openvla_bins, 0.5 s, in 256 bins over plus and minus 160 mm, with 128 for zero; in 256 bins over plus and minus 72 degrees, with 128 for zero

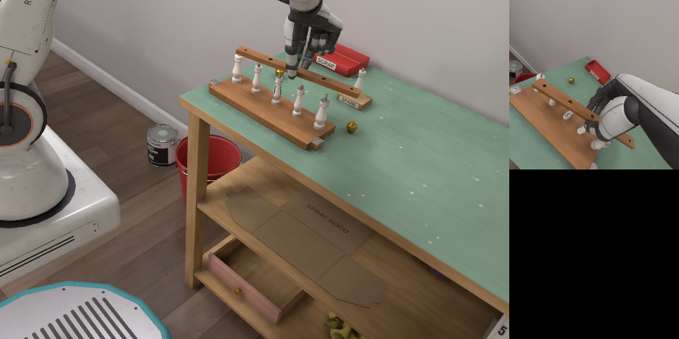R 101 -244 1092, -10 75 66, 46 -55 70, 20, tips 22 45 176, 34 86 178, 10 86 178, -15 61 79, -31 59 73. Camera 1462, 11 -76 -64

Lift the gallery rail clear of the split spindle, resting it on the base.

163 148 106 133 99 104 10 128 128 128 128 128 128 128 128 128 128 128 128 128 128 128
